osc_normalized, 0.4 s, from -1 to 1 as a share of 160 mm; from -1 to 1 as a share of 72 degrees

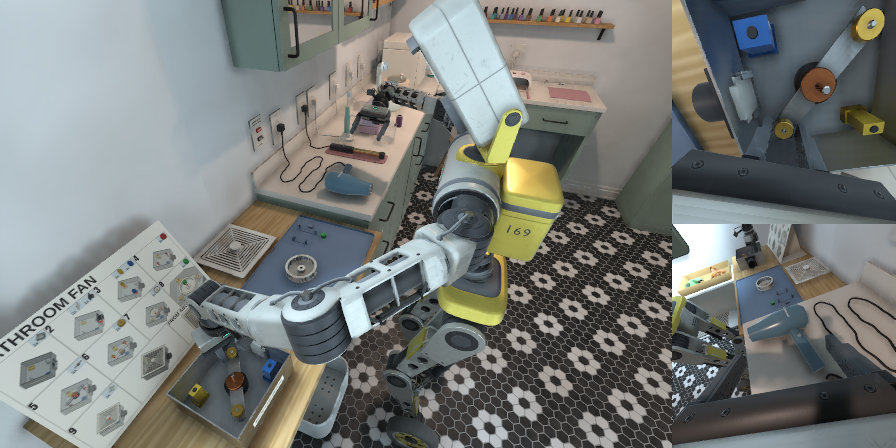R 442 -464 240, 14 81 -57, 98 -17 0, 110. L 481 430 51, 0 0 -100, 44 90 0, 32. Base. Camera 101 685 773, 29 -71 -64, -93 -38 0

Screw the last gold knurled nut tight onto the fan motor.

[0.000, 0.000, 0.000, 0.000, 0.000, 0.000, -1.00, 0.000, 0.000, 0.000, 0.000, 0.000, 0.001, 0.50, 0.000, 0.000, 0.000]
